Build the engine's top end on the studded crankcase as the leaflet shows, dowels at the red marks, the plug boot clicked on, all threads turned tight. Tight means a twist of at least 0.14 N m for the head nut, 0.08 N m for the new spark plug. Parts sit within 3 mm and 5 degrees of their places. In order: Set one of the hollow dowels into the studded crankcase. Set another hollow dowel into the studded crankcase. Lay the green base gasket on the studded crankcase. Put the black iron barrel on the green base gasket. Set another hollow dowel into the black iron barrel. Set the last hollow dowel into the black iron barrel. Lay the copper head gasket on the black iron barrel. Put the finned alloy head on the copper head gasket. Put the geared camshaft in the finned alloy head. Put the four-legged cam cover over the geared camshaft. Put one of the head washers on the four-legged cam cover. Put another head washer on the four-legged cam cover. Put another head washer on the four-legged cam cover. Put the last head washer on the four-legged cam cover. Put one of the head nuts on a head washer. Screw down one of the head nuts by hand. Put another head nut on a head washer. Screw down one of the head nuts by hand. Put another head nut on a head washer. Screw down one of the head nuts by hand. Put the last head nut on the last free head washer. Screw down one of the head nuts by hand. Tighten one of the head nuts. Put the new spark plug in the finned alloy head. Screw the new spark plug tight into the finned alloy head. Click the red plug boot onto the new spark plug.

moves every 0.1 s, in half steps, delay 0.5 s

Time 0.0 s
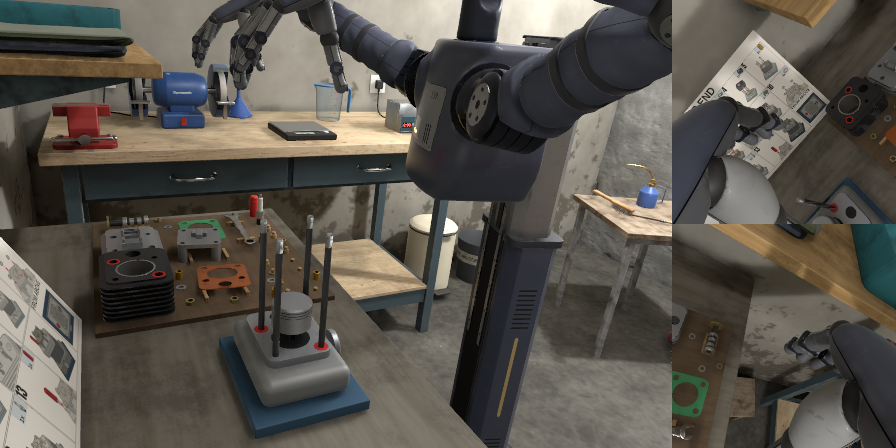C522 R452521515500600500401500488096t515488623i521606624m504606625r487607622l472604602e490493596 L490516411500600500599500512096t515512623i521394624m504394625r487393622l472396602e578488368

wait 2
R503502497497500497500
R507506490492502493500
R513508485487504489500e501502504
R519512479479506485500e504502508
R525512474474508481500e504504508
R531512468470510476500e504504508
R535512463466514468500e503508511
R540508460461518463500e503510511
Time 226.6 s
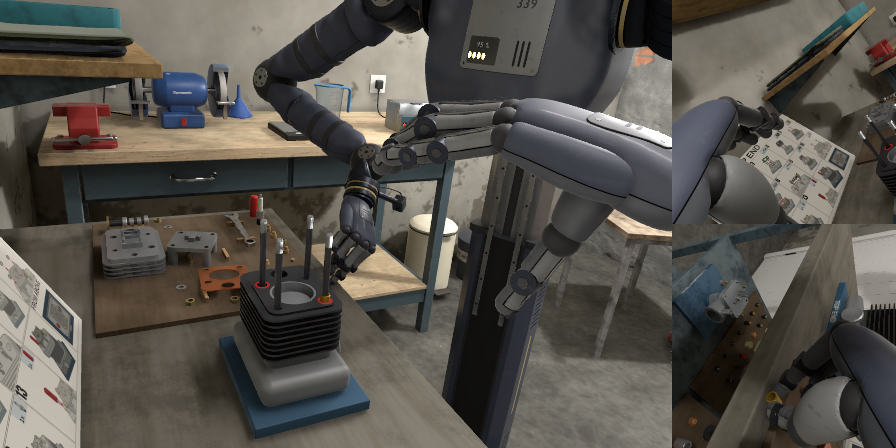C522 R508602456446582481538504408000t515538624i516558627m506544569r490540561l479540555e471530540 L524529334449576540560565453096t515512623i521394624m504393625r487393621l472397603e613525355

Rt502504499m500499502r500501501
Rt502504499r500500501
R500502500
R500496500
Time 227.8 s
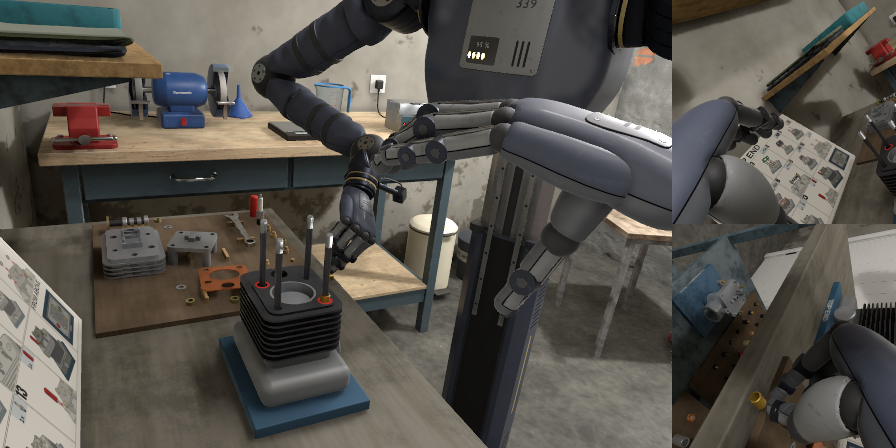C522 R508597456446582482538504408000t516540624i517552625m507543568r490541560l478540554e470529541 L524529334449576540560565453096t515512623i521394624m504393625r487393621l472397603e613525355

Rt500504499i500496499
Rm500501500r499500500
Rt501503499i501496499m500500501r500499501l500500501
Rt500503499
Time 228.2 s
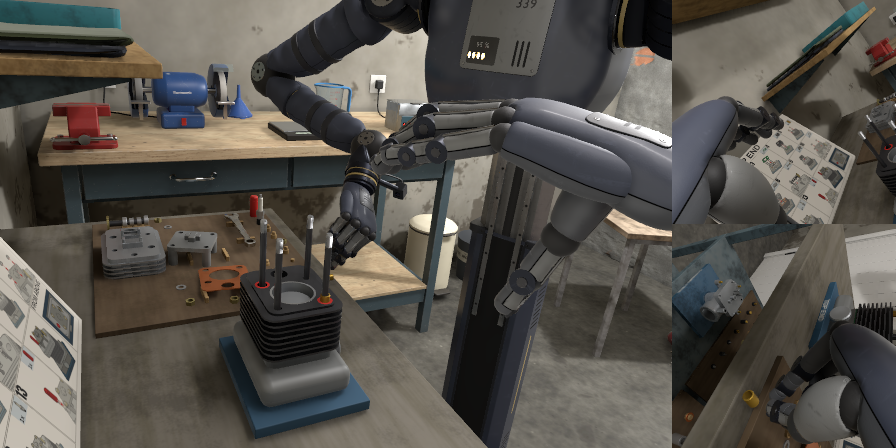C522 R508596456446582482538505407000t515540624i517551625m507544568r490541560l478540554e470528541 L524529334449576540560565453096t515512623i521394624m504393625r487393621l472397603e613525355

Rm500499501
hold
Ri500498499
Rt500495501i499508502m500500501r500500501
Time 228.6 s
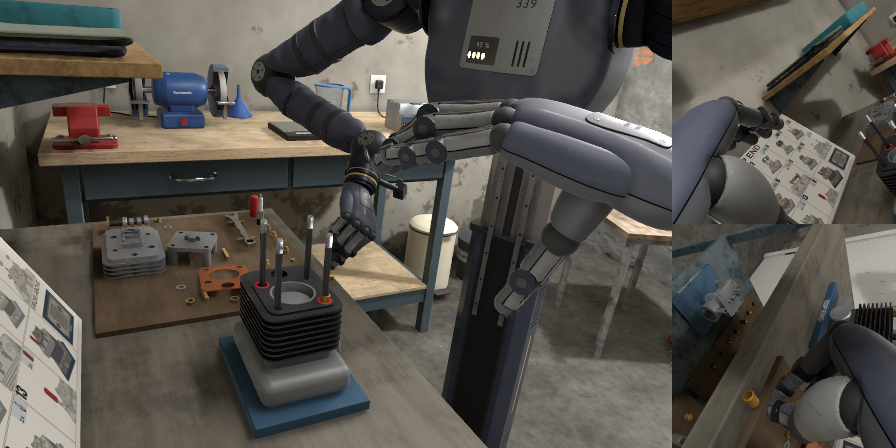C522 R508596456446582482538505407000t515540624i517551626m507545566r490542559l479540553e470528541 L524529334449576540560565453096t515512623i521394624m504393625r487393621l472397603e613525355

Rt500478503i498525504m500500503r500500502l500500501
Rt498459501i497546501m500500505r500499503l500500502
Rt501461499i499545496m500500505r500498503l501499504
Rt501469495r500499503
Rt501484496i501515496m500500502l501499503
Rt500492498r500500502l500500502
Ri500506498r500501502l500500501
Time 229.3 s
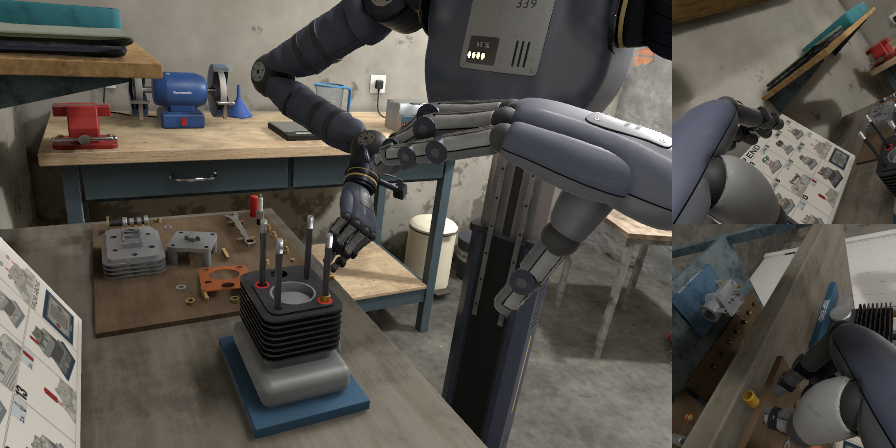C522 R508596456446582482538505407003t515533626i516559627m507544569r490541561l478540555e470528541 L524529334449576540560565453096t515512623i521394624m504393625r487393621l472397603e613525355

hold
hold
hold
hold
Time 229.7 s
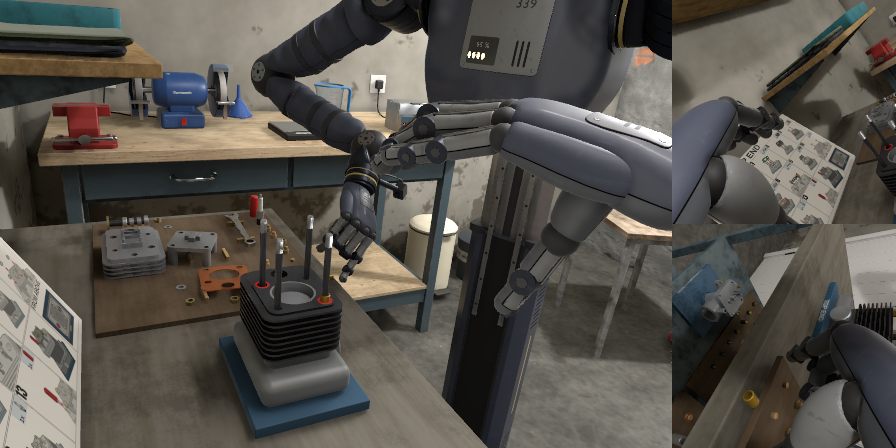C522 R508596456446582482538504407068t515489623i515601625m507544574r490540565l479539559e470528541 L524529334449576540560565453096t515512623i521394624m504393625r487393621l472397603e613525355

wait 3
Rt500503501i500499500
R500500500501500496500t500502501i500501500
R497502501502500492500t500504501i500499500
R497502501503500490500t500507502i500497501m500500499r500500499l500500499
R499502502503500490500t500504501i500498500m499500500l500499500
R499502502504500489500i500501500l501500500
R499502502505498489500t500503500i500499500m500500498r500500498l500500498
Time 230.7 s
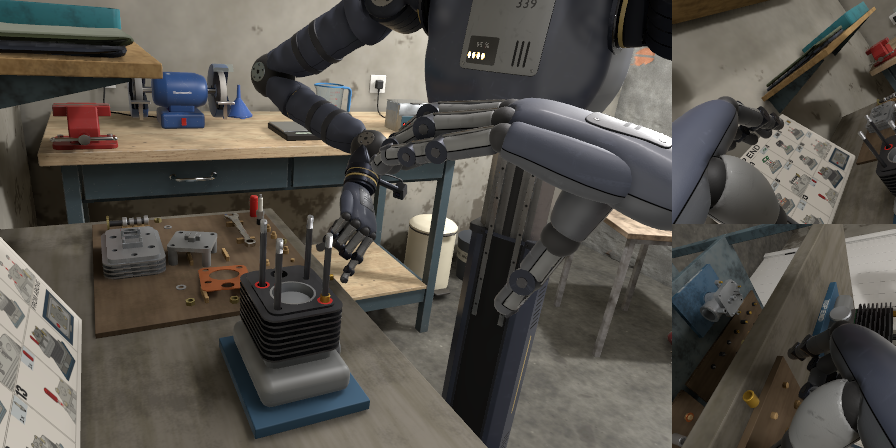C522 R508596456446582482538505407070t515488623i515603625m507544574r490541566l479539560e470528541 L524529334449576540560565453096t515512623i521394624m504393625r487393621l472397603e613525355

R498502499505498491500t500502500i500501499m501500500r500500501l500501500
R498504499503500490500t500503500i500497499m500500501r500500501l500500501
R497504501503500490500t500502499i500498498
R499502504503500490500t500506499i500497498
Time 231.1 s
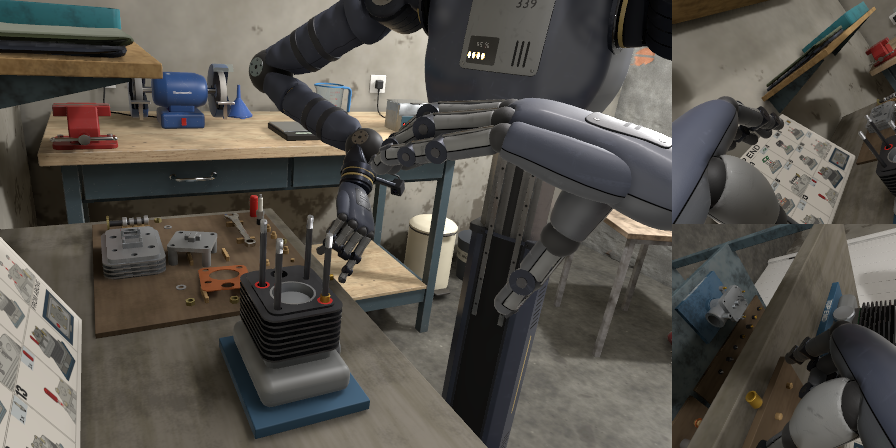C522 R508596457451586483538504408060t515495625i515597626m506544574r490540566l479539559e469526541 L523529334449576540560565453096t515512623i521394624m504393625r487393621l472397603e613525355

R499502502503500490500t500502499i500500499
R497502501503500490500t500504500i500495494
R497502501504500489500t500505496
R497502501504500489500t500506498i500498501
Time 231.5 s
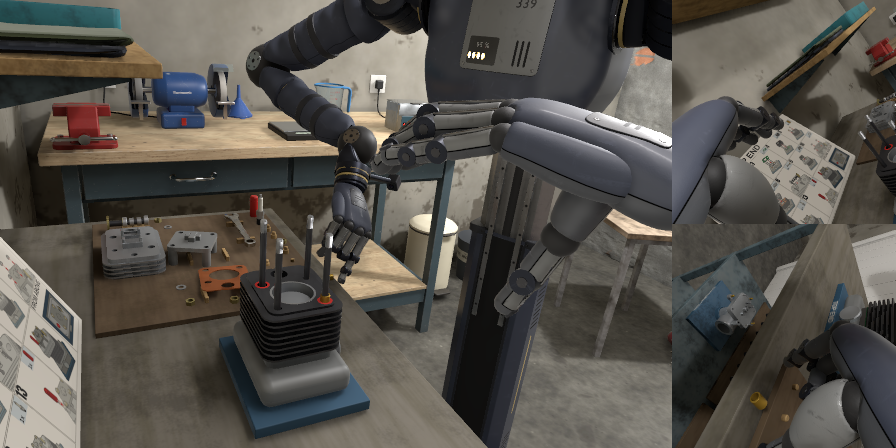C522 R508597457458590486539504408056t515497625i515594627m506543574r490540566l479539559e467523541 L524529334449576540560565453096t515512623i521394624m504393625r487393621l472397603e613525355

R497502501503500490500t500508499i500496501m500500497r500500498l500500498
R499502502503500490500t500501497i500496492m501500500r499500500l500500499
R499504502503500490500t500501493i500497492l500500501
R499504502505500491500t500502490i500500492m500500501r500500501l500500501
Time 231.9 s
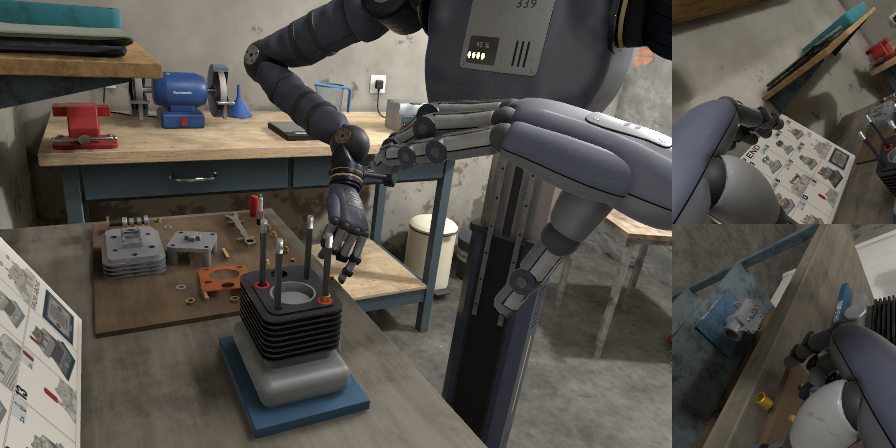C522 R508598457464592488539503408051t515502624i515591625m506544575r490540566l479539560e466521541 L524529334449576540560565453096t515512623i521394624m504393625r487393621l472397603e613525355

R499504502505498489500t499503492i500497493
R497502501504498489500t500505492i500496492
R497504501503500490500t501505494i501496495
R497504501504500489500t502508495i501496498
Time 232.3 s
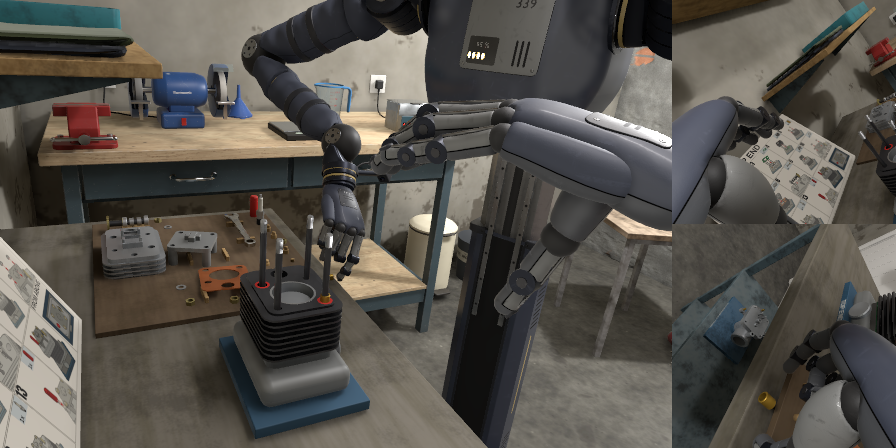C522 R508598458472595490540502408038t515510622i516582621m506544573r490540565l479539559e465518541 L524529334449576540560565453096t515512623i521394624m504393625r487393621l472397603e613525355

R499504502504500487500t501504498i501495500
R497504501504500487500t500505499i500495500
R497504501506500487500t500503500i500495500
R497504501507500485500t501507500i501495500
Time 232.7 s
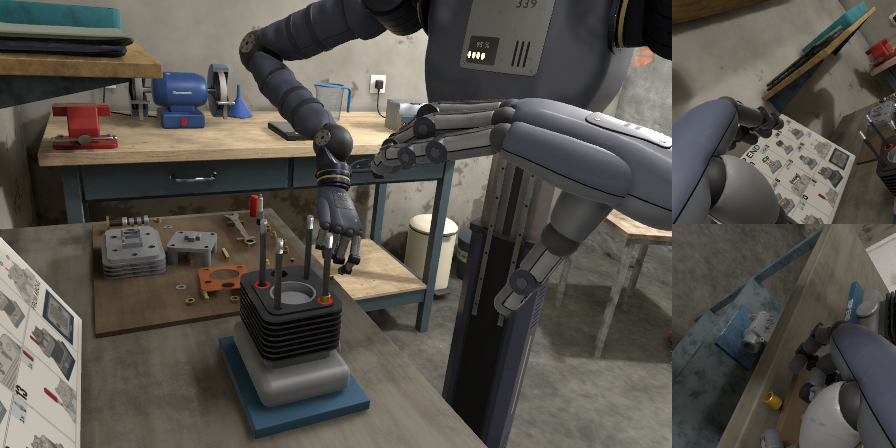C522 R508599458478597493540502409034t515512612i516580611m506544574r490540566l478539560e464516541 L524529334449576540560565453096t515512623i521394624m504393625r487393621l472397603e613525355

R499504502505500485500t501502500i501495500
R497502501504500487500t500501500i500496500
R497500501502500492500t500501500
Rt500503500
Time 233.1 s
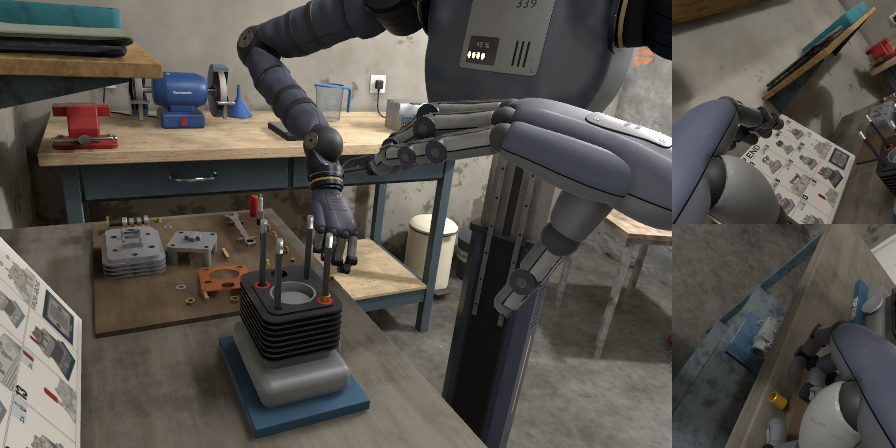C522 R508600458489599496541501409024t516520606i517573607m506544574r490540566l478539560e462514540 L524529334449576540560565453096t515512623i521394624m504393625r487393621l472397603e613525355

Rt500501500
Rt500501499i500497499m500500499r500500499l501500499
R501502498t500502500i500499500m500500501r500499500l501500500
R498512493t500502500i500498500m500500499r500500499
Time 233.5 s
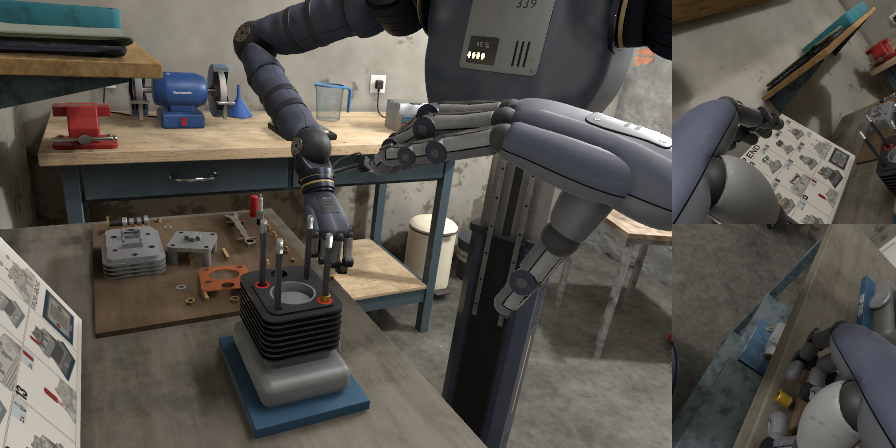C522 R508601459499600500541500409017t517524606i517568607m506544574r490540566l478539560e461512539 L524529334449576540560565453096t515512623i521394624m504393625r487393621l472397603e613525355

R495524490500502500500i500501501m500500501r500500501
R495526490
R495522490
R496512492
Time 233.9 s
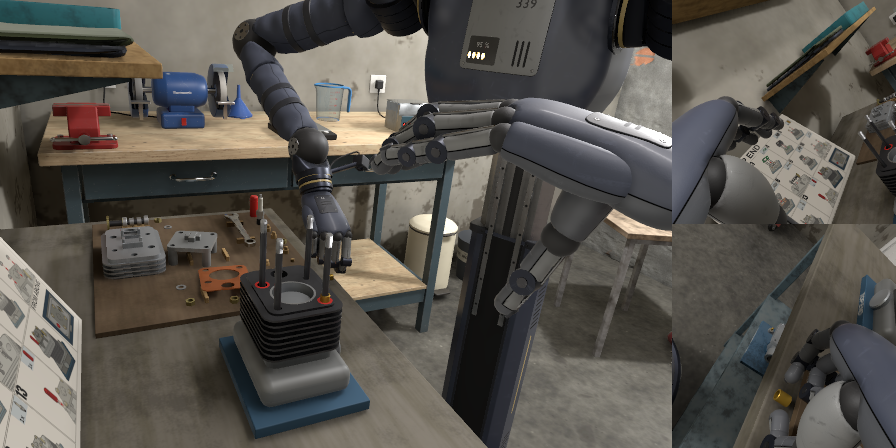C522 R507601459500600500541500409013t517526606i517566607m506543573r490540566l479539559e461512539 L524529334449576540560565453096t515512623i521394624m504393625r487393621l472397603e613525355

R499504497
hold
Rt501504500i500496500
hold
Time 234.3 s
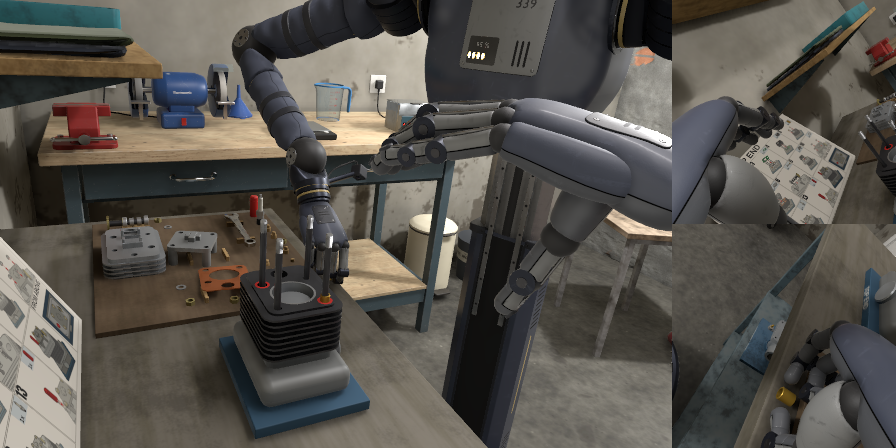C522 R506606457500600500540500408012t517528606i518566608m506543574r490540566l479539560e461515537 L523529334449576540560565453096t515512623i521394624m504393625r487393621l472397603e613525355

Rt500504500i500495500
Ri500496501
Rt500502500i501496501
Rt500502500i500496500
Rt500503500i500495500
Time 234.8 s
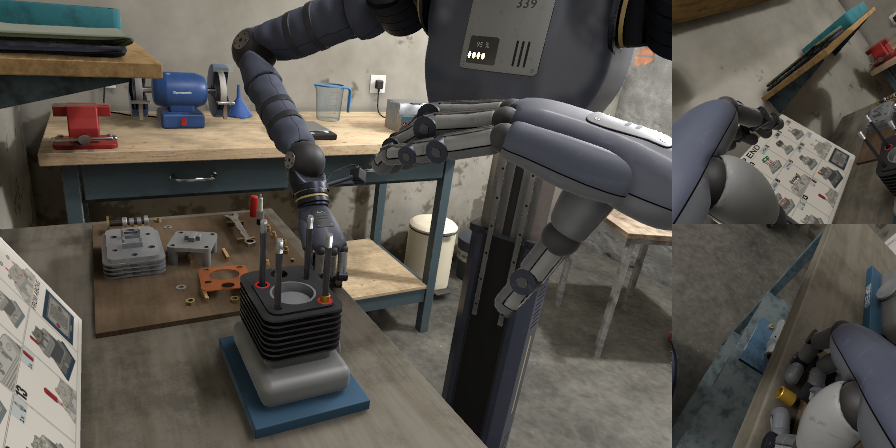C522 R506606456500600500540500408011t517529606i518565607m506543574r490540567l479539560e461516536 L524529334449576540560565453096t515512623i521394624m504393625r487393621l472397603e613525355

Rt500503500i500495500
Rt500500499i500499499r500500499
Rt501502498i501498498m500500497r500500497l500500498
Rl500500497
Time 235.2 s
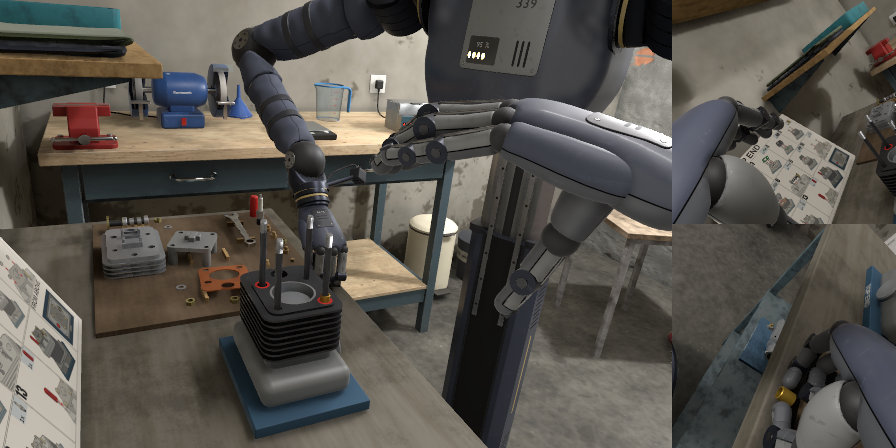C522 R506606456500600500540500408004t517533606i518560608m506543574r490540567l479539560e461516536 L524529334449576540560565453096t515512623i521394624m504393625r487393621l472397603e613525355

Rt501504498i501497499m500500497r500500497
Rt500503499m500500497r500500497l501500497
Rm500500497r500500497
Ri500497499m500500497r500500497l500501498
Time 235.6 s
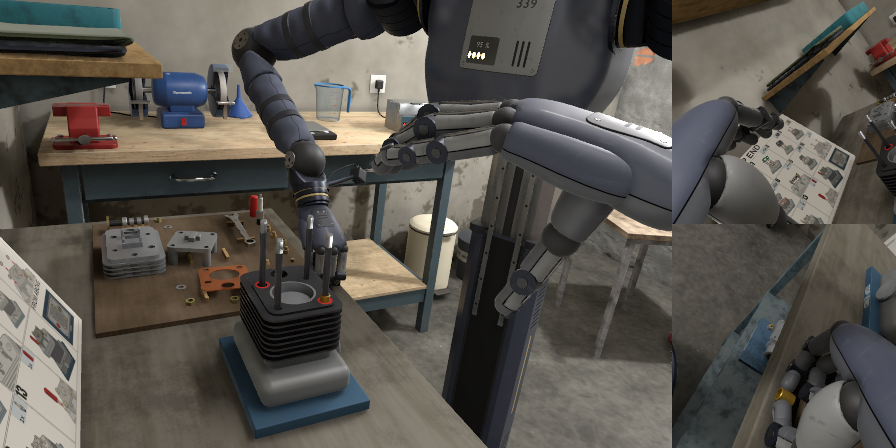C522 R506606456500600500540500408001t517534607i518557608m506543574r490540566l479539560e461516536 L524529334449576540560565453096t515512623i521394624m504393625r487393621l472397603e613525355

R502500501m500500497r500500497l500501498
R500492500
R498482499m500500497r500501498l500501498
R493472496
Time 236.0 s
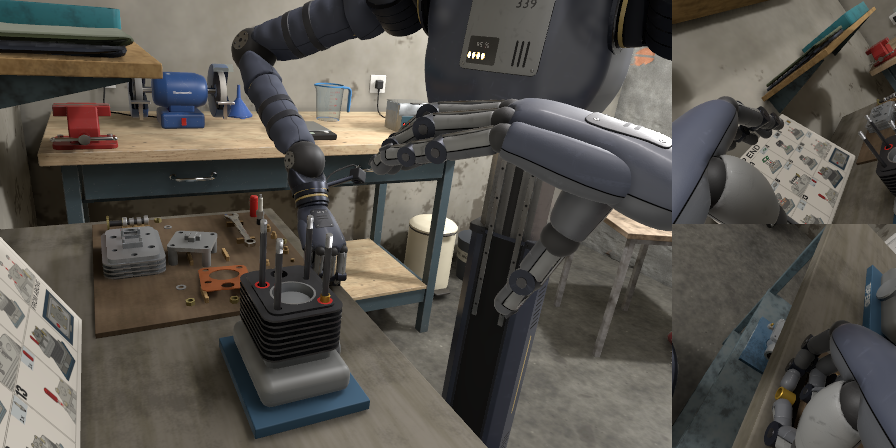C522 R506607456500600500540500408000t518535606i519557607m506543571r490540563l479539556e461516536 L524529334449576540560565453096t515512623i521394624m504393625r487393621l472397603e613525355

R484466491
R478458483501502496500t500504498i500497499m500501499r499501499
R479450474503506490500
R482442459508512482500
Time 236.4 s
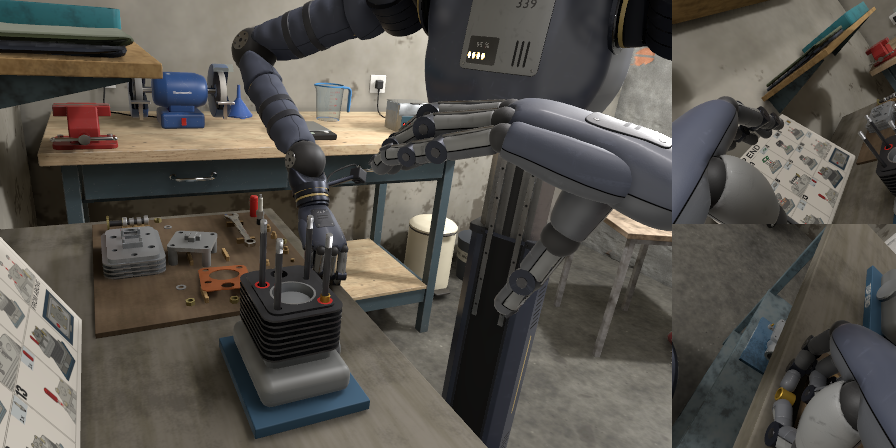C522 R506606456500600500540500408000t517535606i519557607m506543567r491540559l479540554e461515536 L524529334449576540560565453096t515512623i521394624m504393625r487393621l472397603e613525355

R488438444511518472500
R489434434511522464500e478480457
R489430429513524460500
R485430426509526457500
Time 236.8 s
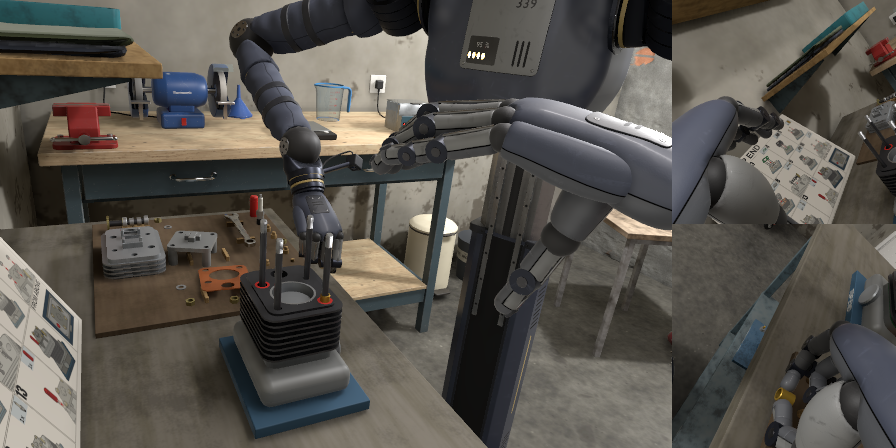C522 R503599454501600500539500408001t517535606i519557607m506544565r490541558l479541552e459511537 L524529334449576540560565453096t515512623i521394624m504393625r487393621l472397603e613525355

R482432429508528454500
R476434430505530451500
R475436427503530449500
R472438428502530448500
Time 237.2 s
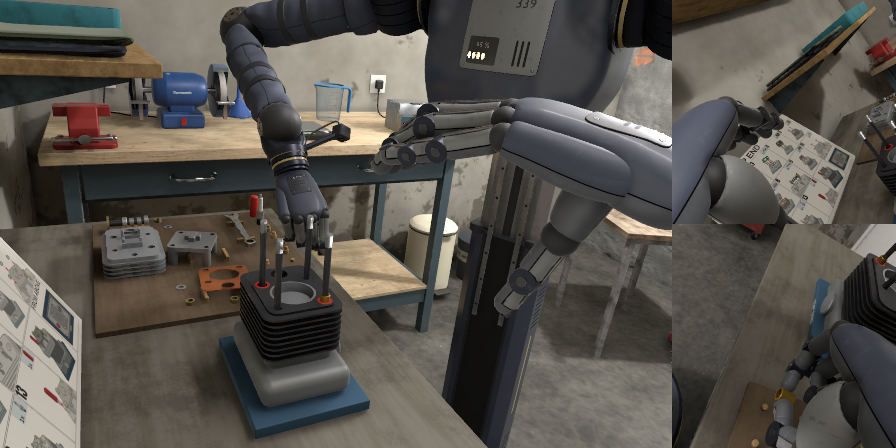C522 R500585443521598506527500404001t517535606i519557607m506544564r490541558l479541552e455506531 L524529334449576540560565453096t515512623i521394624m504393625r487393621l472397603e613525355

R470440430497532449500
R467444431495532450500
R468448434492530451500
R472456441490526457500
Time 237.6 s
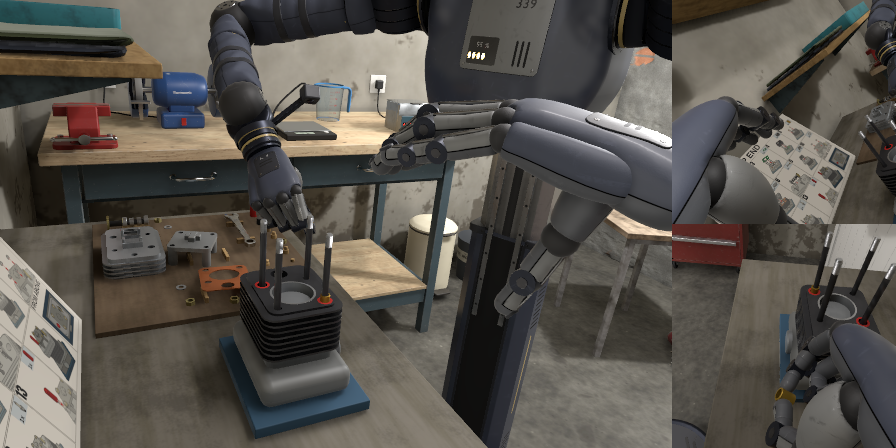C522 R497570427553585503507500400001t517535606i519557607m506544564r490541558l479541552e452505523 L524529334449576540560565453096t515512623i521394624m504393625r487393621l472397603e613525355

R476466449489524463500
R483474455488524465500e520554490
R488484457487522467500e530568491
R497500461487520469500e541582490
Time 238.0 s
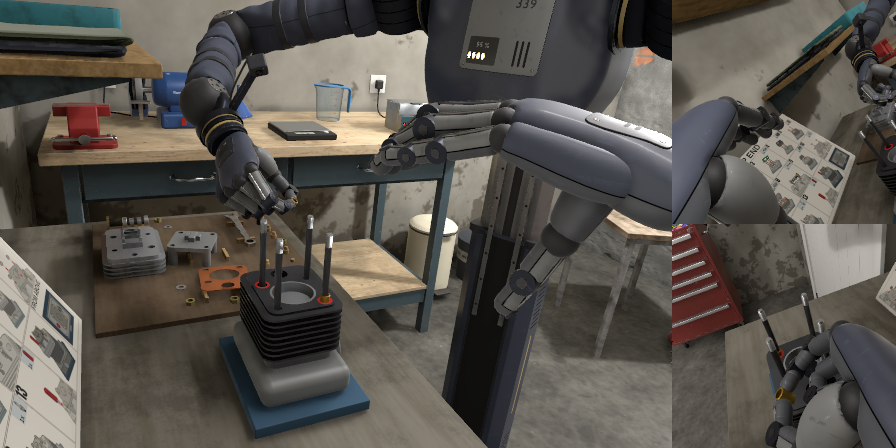C522 R491556411580559487484500401001t517535606i519557607m506544564r490541558l479541552e452510519 L524529334449576540560565453096t515512623i521394624m504393625r487393621l472397603e613525355

R504516468488520471500t502503499i501496498r500501500e551588491
R504528480491514481500e550574495
R503530490495506490500e539552495
R501520496499502497500e522528496
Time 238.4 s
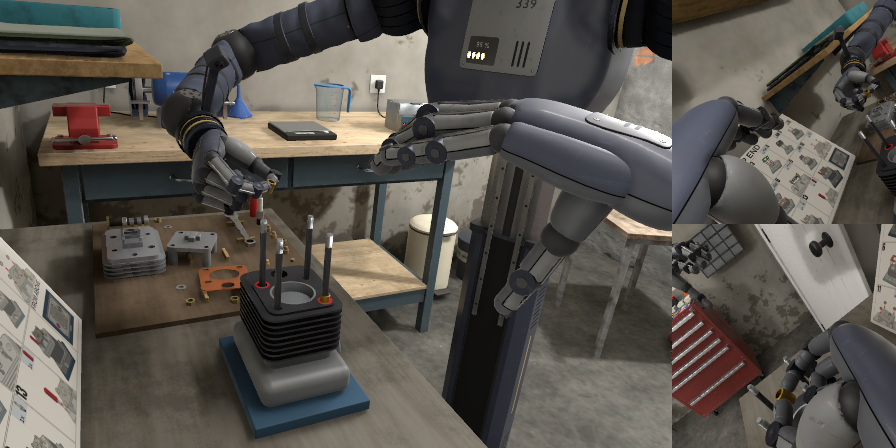C522 R486546398589531468466500406001t517535606i519557607m506544564r490541558l479541552e455519515 L523529334449576540560565453096t515512623i521394624m504393625r487393621l472397603e613525355

R503508499500502500500e506508500
R500500500e499500502
hold
hold
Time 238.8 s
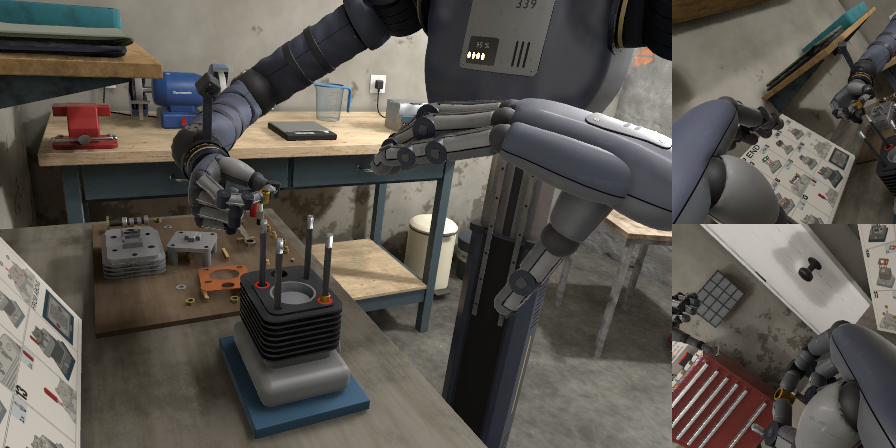C522 R486547391589511455455500411001t518535606i519556607m506544564r490542558l479541552e465536513 L523529334449576540560565453096t515512623i521394624m504393625r487393621l472397603e613525355

R499502502497500497500
R499506502496500492500
R501512503498500493500e522524496
R502512501497498495500e523524495
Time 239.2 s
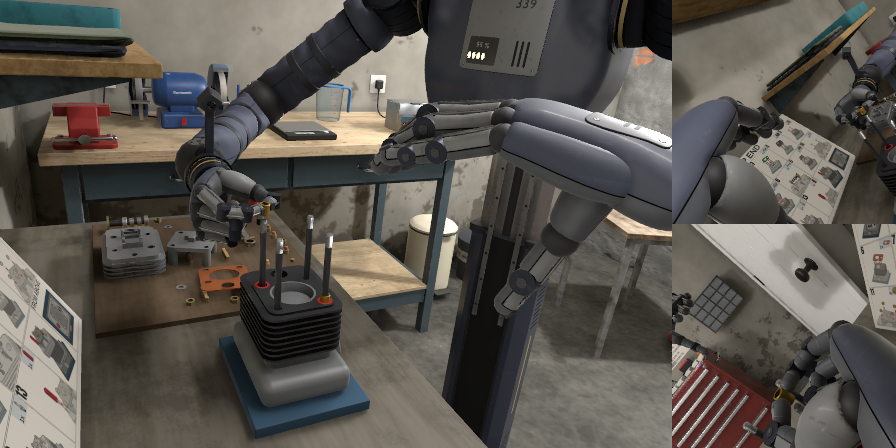C522 R486551390588509453453500412001t519535606i519556607m506544564r490542558l479541552e467539513 L523529334449576540560565453096t515512623i521394624m504393625r487393621l472397603e613525355

R500518500e516516495
R500520500500500500500e509508497
R499522502504498508500e497498497
R499522502507492517500e483486493
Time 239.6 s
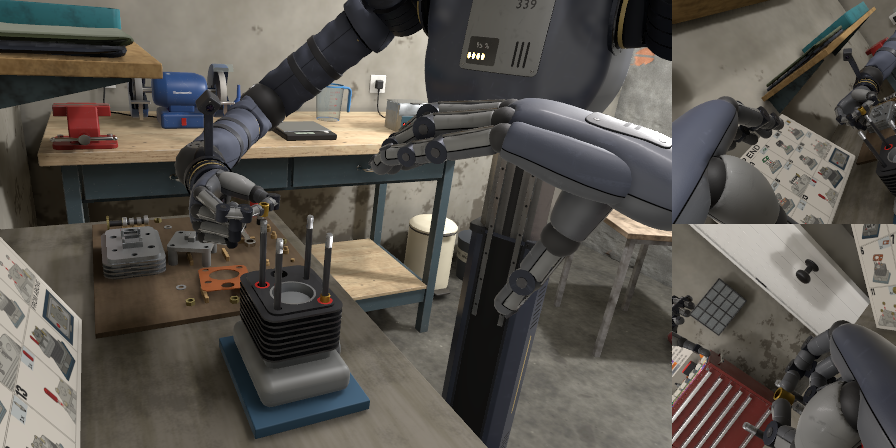C522 R486551391588506453453500412001t519535606i519556607m506544564r490542558l479541552e469541513 L524529334449576540560565453096t515512623i521394624m504393625r487393621l472397603e613525355

R498518499512490523500
R498516499513490525500
R500516500512490529500
R500516500512488529500t499504499
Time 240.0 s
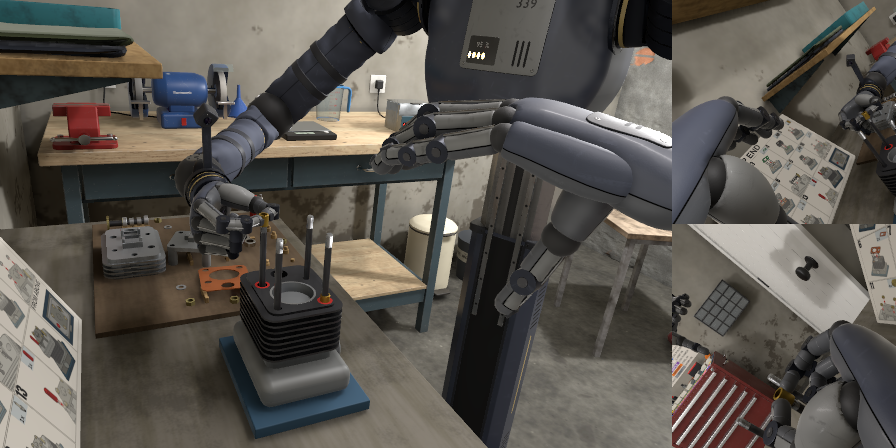C522 R486555391588503453453500412001t519535606i519556607m506544564r490542558l479541552e472545512 L524529334449576540560565453096t515512623i521394624m504393625r487393621l472397603e613525355

R497516501512488529500
R497518501510490528500
R500520500510488528500
R500524500508488528500
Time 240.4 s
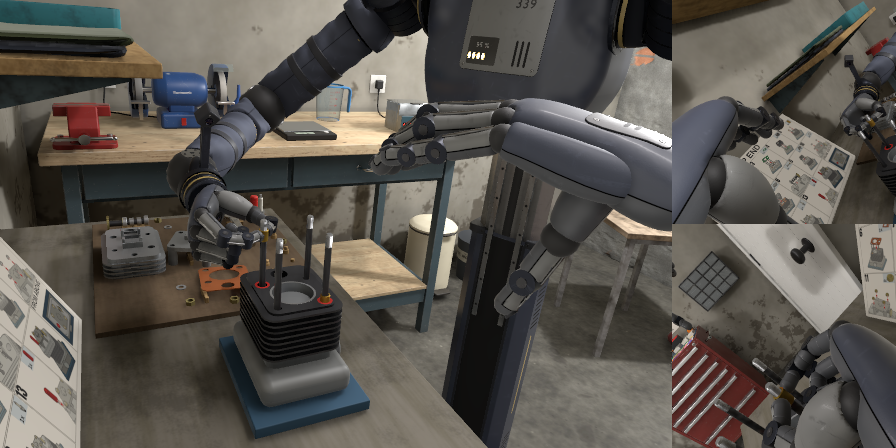C522 R486560391589520460459500409001t519535606i519556607m506544564r490542558l479541552e468540510 L523529334449576540560565453096t515512623i521394624m504393625r487393621l472397603e613525355

R498532499506492521500
R499540497504498514500
R499534497502500507500
R500522500
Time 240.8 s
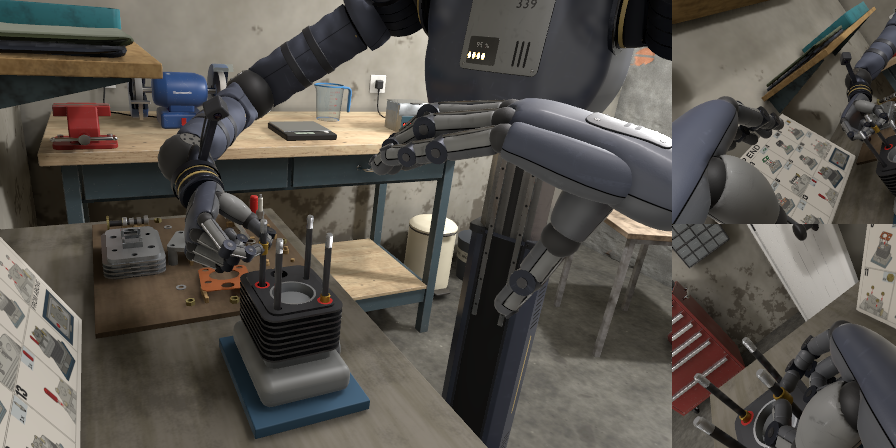C522 R486564391586542470467500406001t518535606i519557608m506544564r490542558l479541552e462534507 L524529333449576540560565453096t515512623i521394624m504393625r487393621l472397603e613525355

R500510500
hold
hold
Rt500502499i500498499
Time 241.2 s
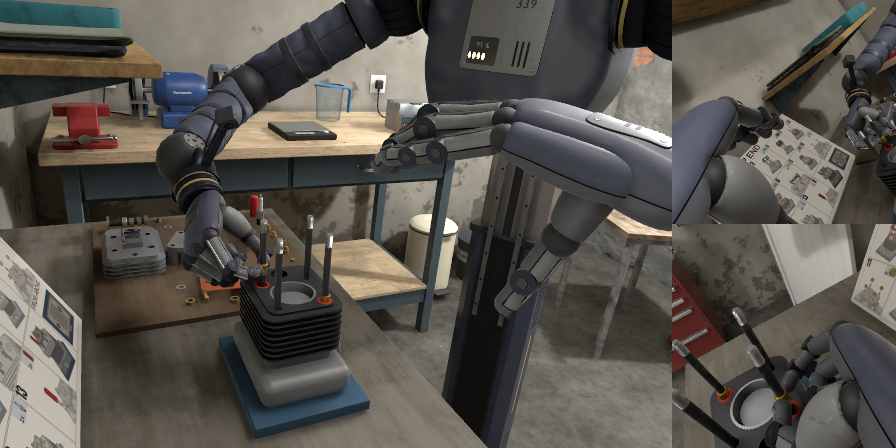C522 R486571391580555477473500404001t517535607i519557608m506544564r490542558l479541552e461532504 L524529334449576540560565453096t515512623i521394624m504393625r487393621l472397603e613525355

Rt499500500i500499500
Rt500498500i500502500
Rt500497501i500503500
Rt500496500i500505500
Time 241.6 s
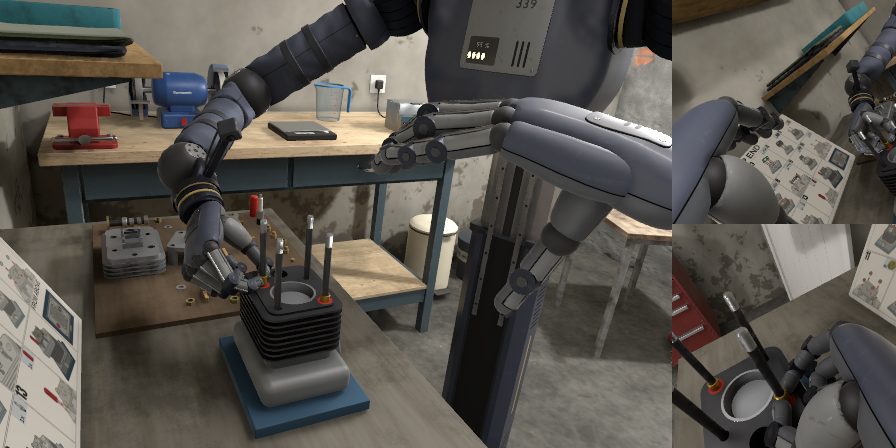C522 R486575391579557477472500404001t518534607i519557608m506544564r490542558l479541552e462533503 L524529334449576540560565453096t515512623i521394624m504393625r487393621l472397603e613525355

Rt499495500i499506500m500499503r500500502l500500502
Rt499495500m500499506r500500503
Rt499496500i499503500m500500506r500500504l501497503
Rm500500506r500500503l501498503
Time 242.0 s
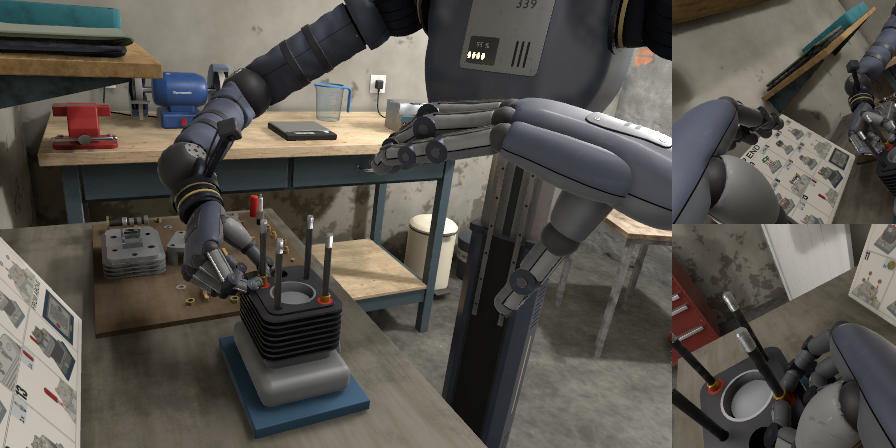C522 R485575391579557477472500404003t518533607i519557608m506544564r490542558l479541552e462533503 L524529334449576540560565453096t515512623i521394624m504393625r487393621l472397603e613525355

Rm500500504l501499503
Rt500501500m500500504r500498504l500500504
Rt500502499i500498499m500500501l500500502
Rm500500498r500499500l500501500
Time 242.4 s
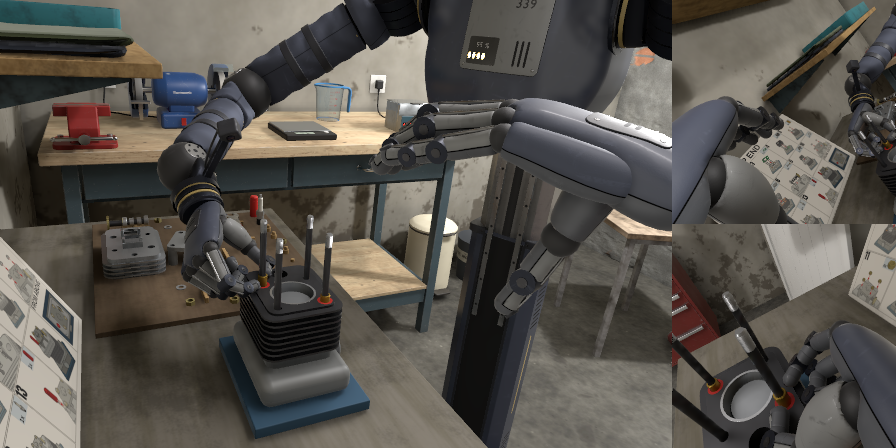C522 R485575391579557477472500404010t518528607i518563607m506543568r490542560l478541554e462533503 L524529334449576540560565453096t515512623i521394624m504393625r487393621l472397603e613525355

R501500498t500503499m500500497r500500497l501500498
R500500494t500501501i500502501m500500502r500500501l500500501
R500500492t500501500m500500502
R499500496t500500501m500500502r500500502l500500502
R500500500m500501501r500500501
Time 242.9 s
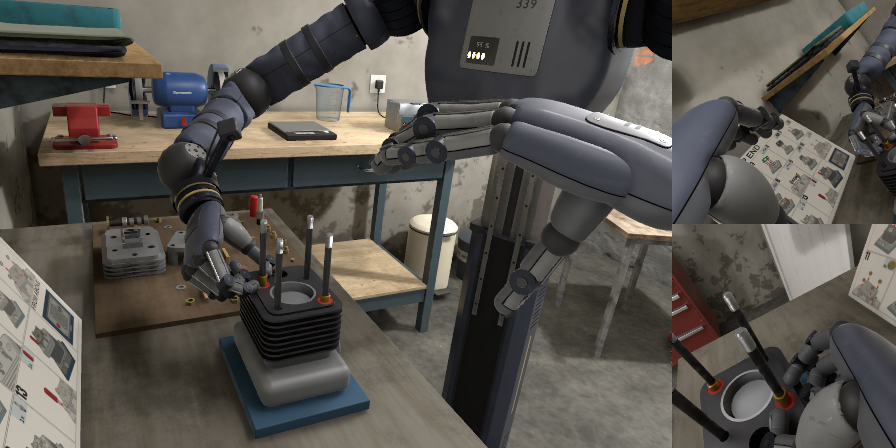C522 R485575391579557477472500404010t518528606i518564607m506543573r490540565l479539559e462533503 L524529334449576540560565453096t515512623i521394624m504393625r487393621l472397603e613525355

R501500504
R500500506i499501501m500500501
hold
Ri499500500
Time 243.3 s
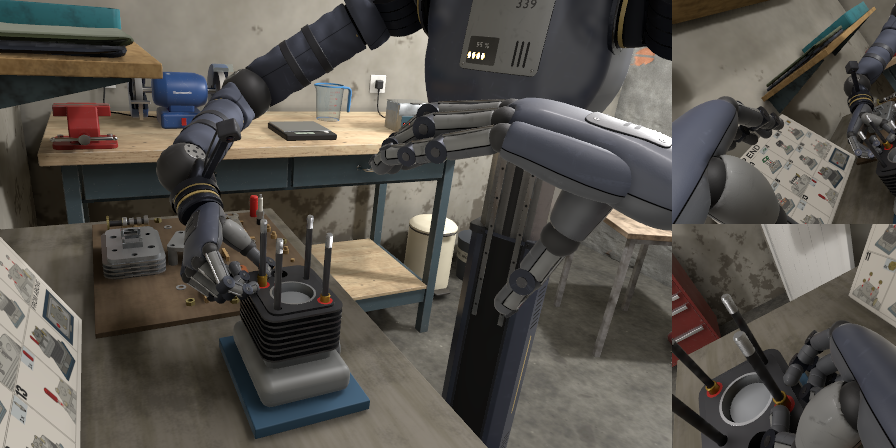C522 R485575390579557477472500404009t518529606i518564607m506543573r490540565l478539559e462534502 L524529334449576540560565453096t515512623i521394624m504393625r487393621l472397603e613525355

Ri500499500
hold
R495496503
R483484507i500499499
